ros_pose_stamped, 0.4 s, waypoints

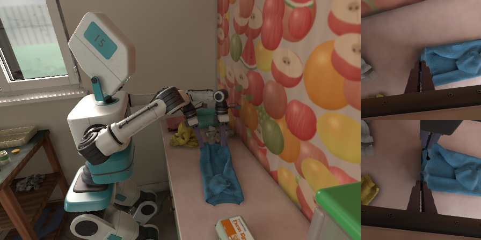R 489 38 96, 25 -21 -95, -12 -98 18, 4. L 602 23 93, -1 -18 -98, -13 -98 18, 4. Base. Camera 279 -899 701, 10 90 -43, 99 -15 -8
right_pose: {position: {x: 0.4894, y: 0.0376, z: 0.0964}, orientation: {x: 0.985, y: -0.047, z: 0.133, w: 0.098}}
right_gripper: {position: 0.0044}
left_pose: {position: {x: 0.6020, y: 0.0231, z: 0.0934}, orientation: {x: 0.994, y: -0.063, z: 0.002, w: 0.091}}
left_gripper: {position: 0.0042}
base: {forward: 0.0000, left: 0.0000, turn_left: 0.000}

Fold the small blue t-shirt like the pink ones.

right_pose: {position: {x: 0.4852, y: -0.0034, z: 0.1336}, orientation: {x: 0.980, y: -0.044, z: 0.168, w: 0.093}}
right_gripper: {position: 0.0000}
left_pose: {position: {x: 0.5974, y: -0.0180, z: 0.1303}, orientation: {x: 0.994, y: -0.058, z: 0.040, w: 0.088}}
left_gripper: {position: 0.0062}
base: {forward: 0.0000, left: -0.0001, turn_left: 0.000}
